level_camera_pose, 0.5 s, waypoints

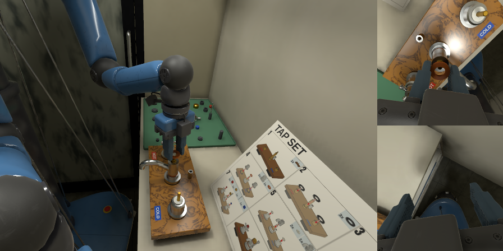R -90 379 42, 19 97 -16, -66 0 -75, 94. L 0 358 394, 5 100 -6, -76 0 -65, 31. Base. Camera 511, 6 56 83, 99 -11 0
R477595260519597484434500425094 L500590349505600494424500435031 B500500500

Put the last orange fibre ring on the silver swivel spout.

L500595349505600494424500435044
